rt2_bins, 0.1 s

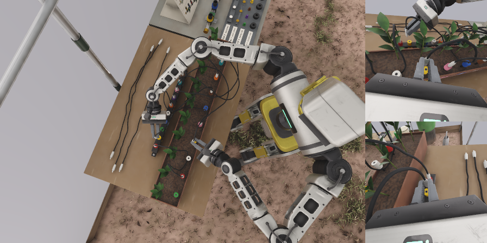R 608 -156 113, 28 77 -58, 94 -34 0, 10. L 446 -53 179, 41 -71 -57, -87 -50 0, 11. Base. Camera 533 21 1135, -7 -19 -98, -94 35 0

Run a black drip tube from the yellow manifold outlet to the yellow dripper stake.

0 128 128 128 128 128 128 255 128 128 128 128 128 128 255 128 128 128
